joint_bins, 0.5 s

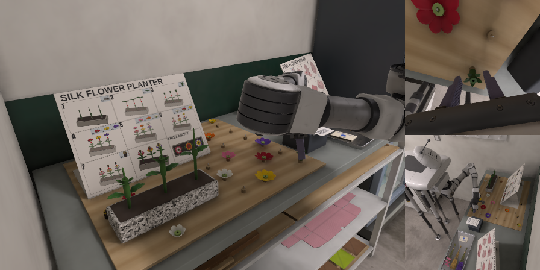R joints -75 101 87 142 69 80 79, 503 -9 49, -16 -13 -98, 60 -80 0, 44. Torso joints 615. Base. Camera 73 671 443, 75 -52 -40, -58 -81 -4

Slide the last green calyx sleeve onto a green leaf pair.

128 128 129 128 128 128 128 85 128 128 128 128
